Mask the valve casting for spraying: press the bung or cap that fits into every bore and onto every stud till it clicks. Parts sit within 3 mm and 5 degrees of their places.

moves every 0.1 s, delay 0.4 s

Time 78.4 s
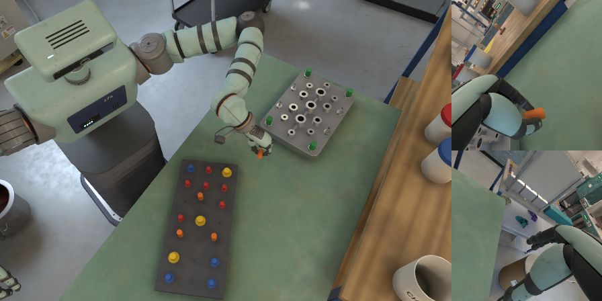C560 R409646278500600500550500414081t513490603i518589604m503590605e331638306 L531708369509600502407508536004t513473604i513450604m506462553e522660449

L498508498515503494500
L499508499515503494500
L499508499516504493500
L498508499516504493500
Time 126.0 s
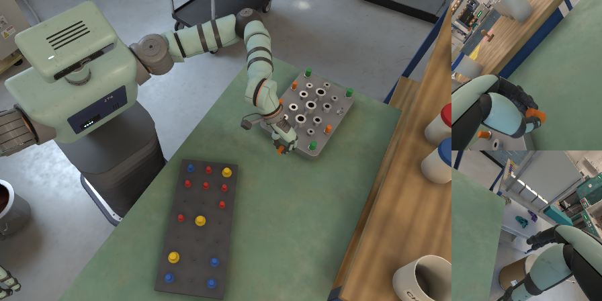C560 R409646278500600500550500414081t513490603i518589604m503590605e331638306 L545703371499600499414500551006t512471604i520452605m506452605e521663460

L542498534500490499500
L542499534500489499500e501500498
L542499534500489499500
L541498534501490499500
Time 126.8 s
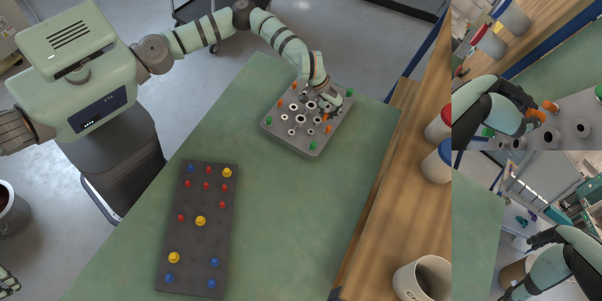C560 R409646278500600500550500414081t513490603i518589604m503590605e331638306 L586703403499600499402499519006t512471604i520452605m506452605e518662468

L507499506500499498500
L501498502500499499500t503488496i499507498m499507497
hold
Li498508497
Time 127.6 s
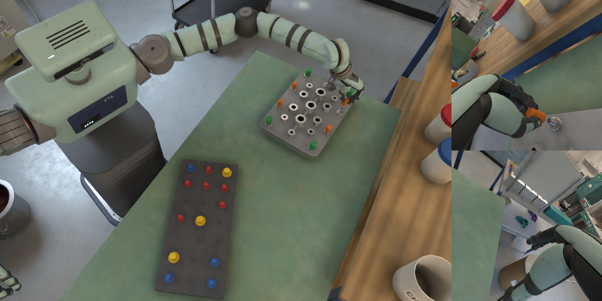C560 R409646279500600500550500414081t513490603i518589604m503590605e331638306 L603704417499600500400499505007t513471604i521451606m505453605e520665463

hold
hold
hold
L499505500501500498500t501487495m500505497
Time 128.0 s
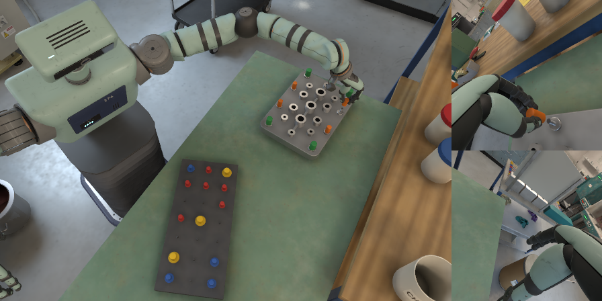C560 R409646279500600500550500414081t513490603i518589604m503590605e331638306 L603704417500600500400500505007t513471604i520451605m505453605e520665463

L499511500502500497500
L499508501502500498500
hold
hold
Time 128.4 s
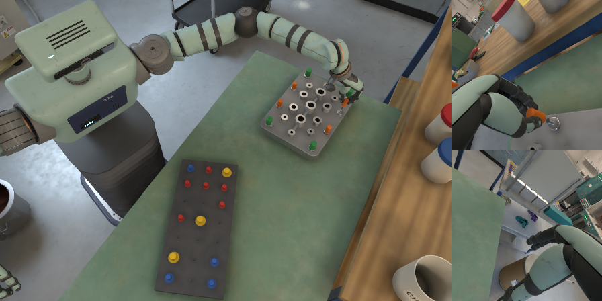C560 R409646279500600500550500414081t513490603i518589604m503590605e331638306 L603704417500600500400500505007t513471604i520451605m505453605e520665464

hold
hold
L499499501
L499500501
L499501501
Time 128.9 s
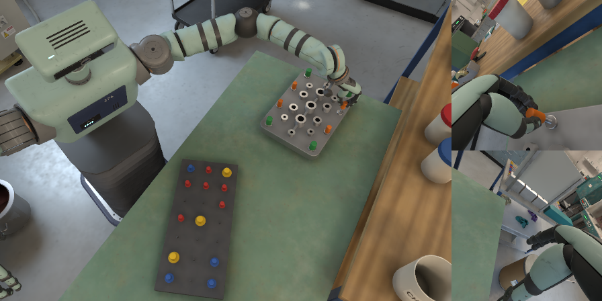C560 R409646279500600500550500414081t513490603i518589604m503590605e331638306 L603708417502600502400502505007t513471604i520451605m505453605e520666464

L499502500
L498504500t500487496i499508497
L498506501
L499508501
L499509500
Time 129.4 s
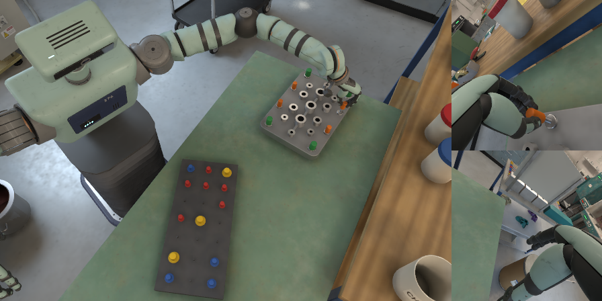C560 R409646279500600500550500414081t513490603i518589604m503590605e331638306 L603709417502600502400502505007t513471604i520451605m505453605e520666464

L499509501
L499508501
L499508501t503486495m500506497
L500508501t503484494i498508497m500508497
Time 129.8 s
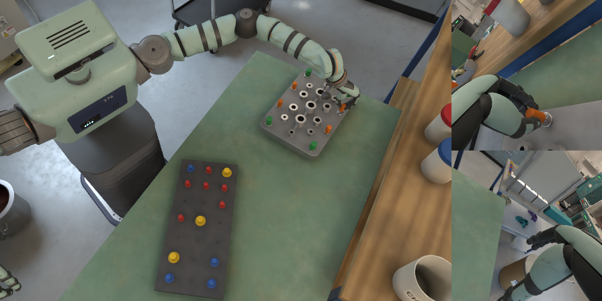C560 R409646278500600500550500414081t513490603i518589604m503590605e331638306 L603712417502600502400502505006t512471604i521452605m505452605e520667465

L500507501t503483493i497510496m499509496
Lt503482493
hold
Lt502486495i498508497m500506497
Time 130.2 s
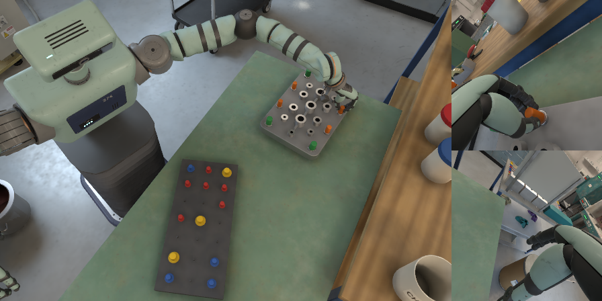C560 R408646278500600500550500414081t513490603i518589604m503590605e331638306 L603715417503600502400503505006t512471604i521452605m505452605e520668465

L500502502t501495498i500503499m500502499
L500499502t500501500i500499500m501499500
L500497501t500501500i500499500m501498500
L499495501t500501500i500498500m500497500
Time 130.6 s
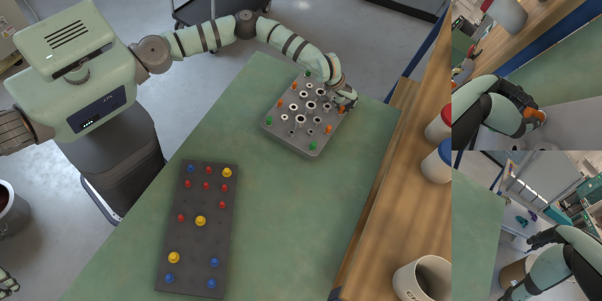C560 R408646278500600500550500414081t513490603i518589604m503590605e331638306 L603715417503600502400503505005t512471604i520452605m504453604e520669464

L498487501t500501500i500497500m500497500
L495479499t500502500i500496500m500496501
L482479489500504500500
L467483478500507500500t501500500
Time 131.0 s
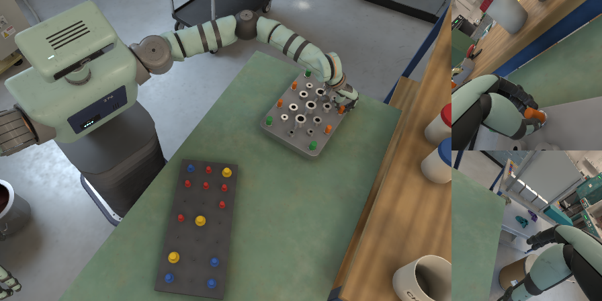C560 R409646278500600500550500414081t513490603i518589604m503590605e331638306 L603715417502600502400502505009t512473604i521451605m505452604e520668464

L458490471500509500500m500499500
L454496469499510501500t501500500i499500500m500499500e496492506
L453498469499511502500e497494504
L452499468500511502500t500501501e500497498
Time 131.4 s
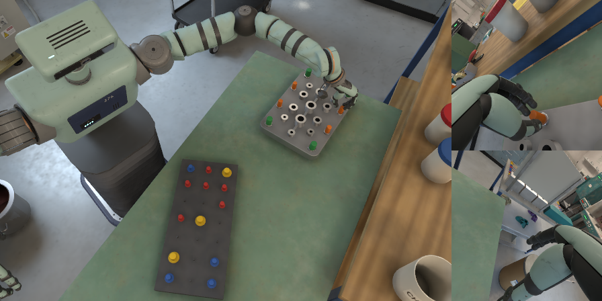C560 R409646279500600500550500414081t513490603i518589604m503590605e331638306 L598708413503600502400503509015t512475604i521447605m505448605e519666466

L452500468500511501500
L453500468500511501500
L453500468500511502500
L453499468499510502500
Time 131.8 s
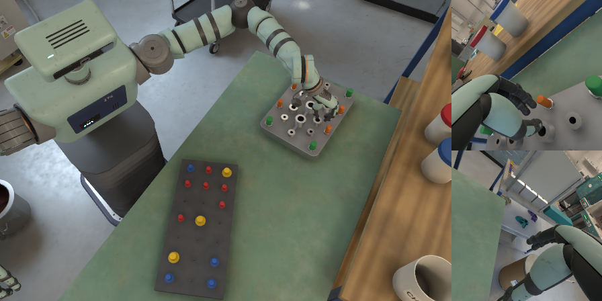C560 R409646279500600500550500414081t513490603i518589604m503590605e331638306 L579706400503600501403502524015t513474604i520446605m505447605e517662470

L453499468499510501500
L453500469500511501500
L453500469500511501500
L453500469500511501500
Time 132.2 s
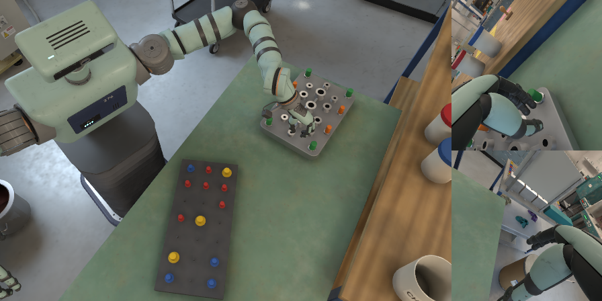C560 R409646278500600500550500414081t513490603i518589604m503590605e331638306 L558707386502600501408502539016t513475605i520446605m505447605e518662468

L453500469500511501500e507502470
L453499469500511501500
L453499469500511501500
L454500470499510501500
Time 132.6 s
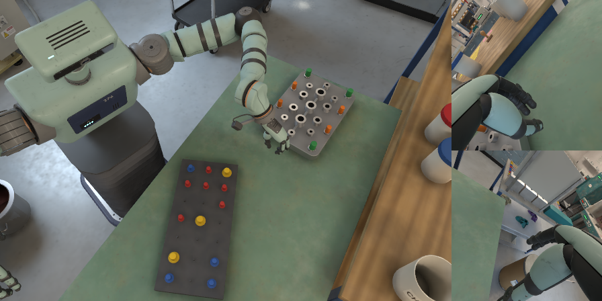C560 R409646278500600500550500414081t513490603i518589604m503590605e331638306 L538707371502600501416501554016t513475605i520446605m505447605e521663461

L457503472499510501500
L463506475500509501500
L475509483500506501500
L486511492499503501500
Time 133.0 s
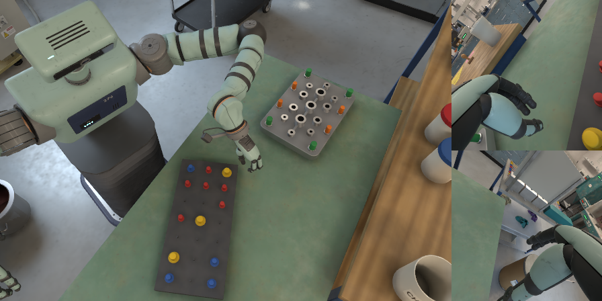C560 R409646278500600500550500414081t513490603i518589604m503590605e331638306 L517708357501600501426501567016t513475605i520446605m505447605e523664446

L494506498
L498501501500501500500
hold
hold
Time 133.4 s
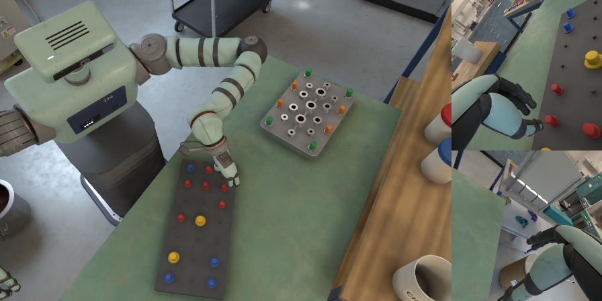C560 R409646278500600500550500414081t513490603i518589604m503590605e331638306 L504711348500600501433500574016t513475605i520446605m505447605e523667432

hold
hold
L501498502
hold
L500499502
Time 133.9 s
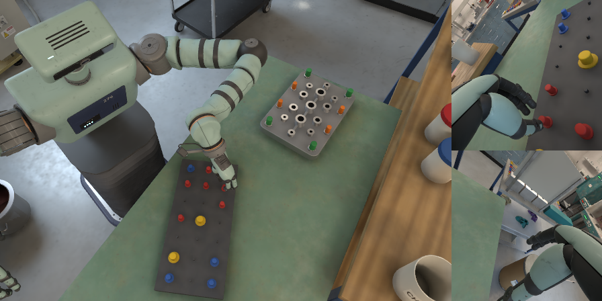C560 R408646278500600500550500414081t513490603i518589604m503590605e331638306 L503713347500600500434500575016t513475605i520446605m505447605e523668431

L500499501
hold
hold
L499505501
L499511502
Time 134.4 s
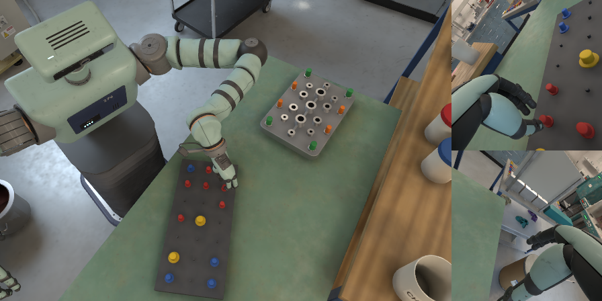C560 R409646278500600500550500414081t513490603i518589604m503590605e331638306 L503713347500600500434500575016t513475605i520446605m505447605e523668431

L499513502
L499512501t500496500i500502500m501503500
L500508501t500494500i500504500m501505500
L500504501t500494500i500504500
Lt500494500i500505500m500505500
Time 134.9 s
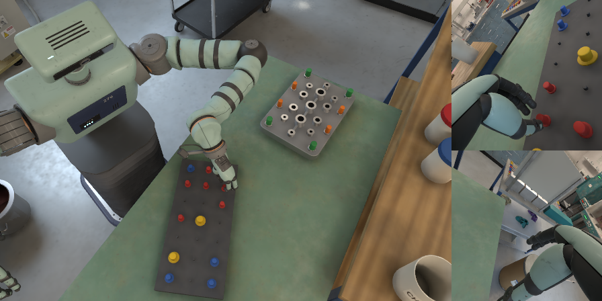C560 R408646278500600500550500414081t513490603i518589604m503590605e331638306 L503715347500600500434500575016t513475605i520446605m505447605e523670431

L499500501t500499500i500505500m500501500
L500500501t500495498i500501499m499502499
Lt501490496i499503498m499504497
Lt502484494i499504498m499506497
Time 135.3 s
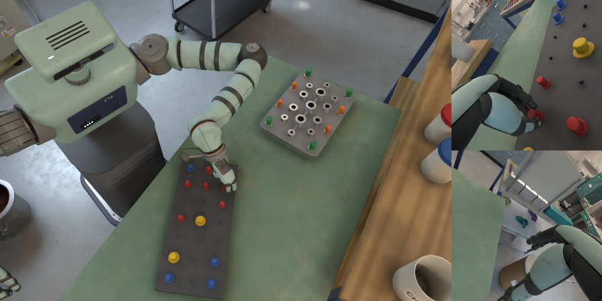C560 R409646278500600500550500414081t513490603i518589604m503590605e331638306 L503720347500600500434500575009t513471605i520449605m506450605e524672431

Lt501488496m500505498
L500497501
L499490501t501488496i499506498m500505498
L500481502499499500500
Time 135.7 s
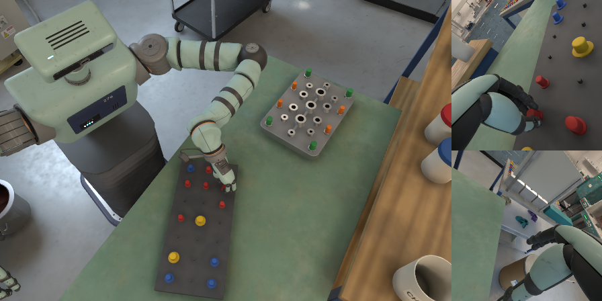C560 R408646278500600500550500414081t513490603i518589604m503590605e331638306 L503720347500600500434500575006t513470605i520451605m505451605e524672431

L505469506499496500500
L512462511500494500500m500506497
L523467520500491500500
L532478529500489500500
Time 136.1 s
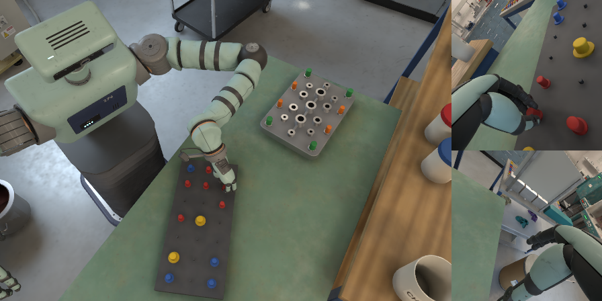C560 R409646278500600500550500414081t513490603i518589604m503590605e331638306 L503719347500600500434500575005t513468604i520450605m505451605e524671431

L537488533500489500500
L539495534501489500500
L540498534501489500500
L540499535500489500500
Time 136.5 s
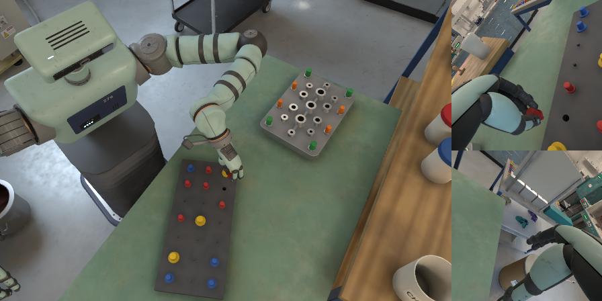C560 R408646278500600500550500414081t513490603i518589604m503590605e331638306 L509705352500600499427501569005t513468604i521450605m506452605e523664438

L539499535500489500500i498507497
L539498534500489499500
L539498534500489499500
L539499534501489500500
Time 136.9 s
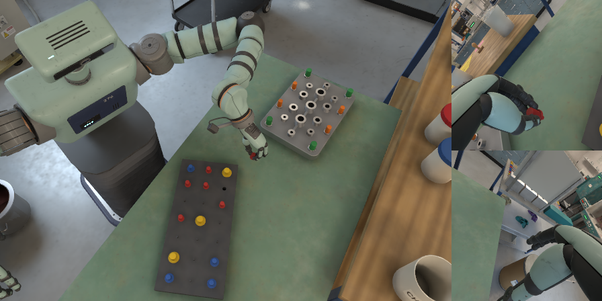C560 R409646278500600500550500414081t513490603i518589604m503590605e331638306 L526702367500600500417500556005t513468604i521450605m506452605e522661454

L535502531501489500500
L530504527500491499500
L521506519500494499500
L511508510500496499500
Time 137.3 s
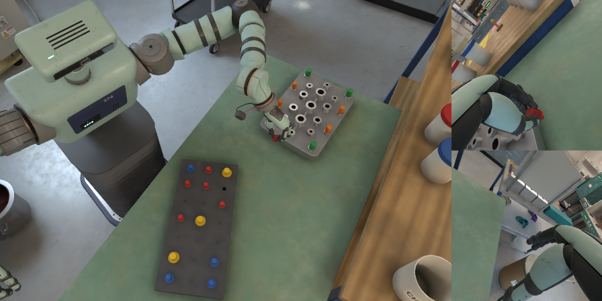C560 R409646278500600500550500414081t513490603i518589604m503590605e331638306 L544702382500600499409500541005t513468604i520450605m506452605e518660468

L503505504
hold
L499498501
hold
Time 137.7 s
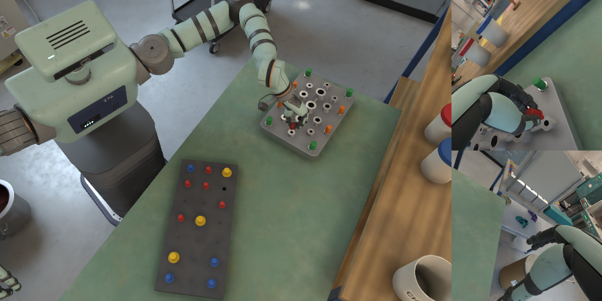C560 R409646279500600500550500414081t513490603i518589604m503590605e331638306 L557705394500600500404500529005t513468604i520450605m506452605e515660473

L499499500
L498503501501500499500
L498507502
L498508501
L499508501
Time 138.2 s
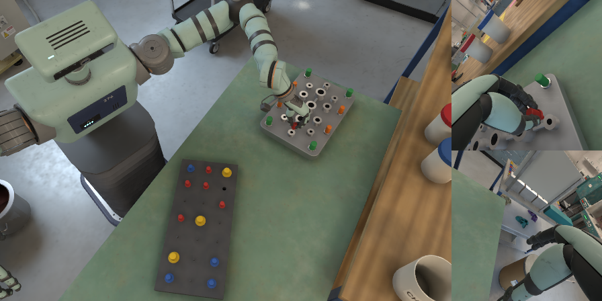C560 R409646278500600500550500414081t513490603i518589604m503590605e331638306 L558706395500600500404500527005t513468604i520450605m506452605e515660474

L499508501
L499507501
L499507500
L499509500
